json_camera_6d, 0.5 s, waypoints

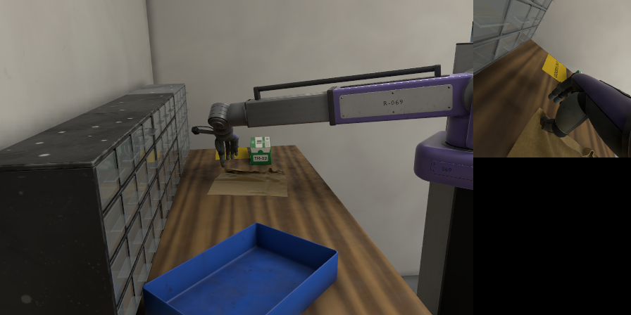R -46 8 1324, 5 91 41, 10 -41 91, 40, tips 15 20 122, 21 75 123, 4 75 123, -12 75 120, -28 77 107. Camera 423, -3 -96 -28
{"arm": {"position": [-0.046, 0.008, 1.324], "rotation": [-0.994, 0.002, 0.110, 0.099, -0.409, 0.907], "gripper": 0.040, "thumb": [0.015, 0.020, 0.122], "index": [0.021, 0.075, 0.123], "middle": [0.004, 0.075, 0.123], "ring": [-0.012, 0.075, 0.120], "little": [-0.028, 0.077, 0.107]}}

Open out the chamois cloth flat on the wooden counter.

{"arm": {"position": [0.002, -0.002, 1.277], "rotation": [-0.994, 0.002, 0.110, 0.099, -0.409, 0.907], "gripper": 0.041, "thumb": [0.015, 0.021, 0.122], "index": [0.021, 0.076, 0.123], "middle": [0.004, 0.075, 0.123], "ring": [-0.012, 0.075, 0.120], "little": [-0.028, 0.077, 0.107]}}
